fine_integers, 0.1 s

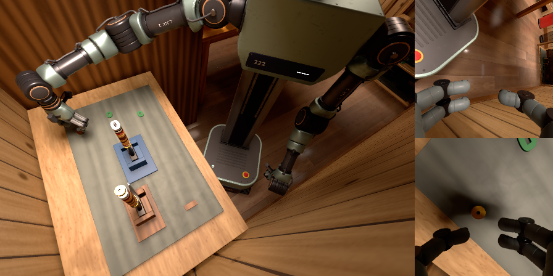R 369 -710 833, -2 1 -100, -11 99 1, 33, tips 0 -26 130, 12 25 131, -12 25 131. L 175 217 544, -70 18 -69, -50 56 66, 33, tips 0 26 130, 12 -24 130, -12 -25 130. Base. Camera 665 -149 1547, -49 -4 -87, -24 97 9
36934,-70984,83314,1791,-31218,-192,3337,0,-2582,12967,1152,2473,13051,-1151,2457,13066,17482,21731,54423,10386,-22007,-6725,3298,0,2575,12956,1152,-2411,13012,-1151,-2454,13028,0,0,0

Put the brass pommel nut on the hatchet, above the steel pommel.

36361,-72039,81452,3847,-31176,-18,3319,0,-2519,12970,1151,2434,13039,-1152,2440,13051,17482,21750,54403,10383,-22005,-6723,3281,0,2647,12959,1151,-2421,13003,-1152,-2395,13013,-4,0,-1
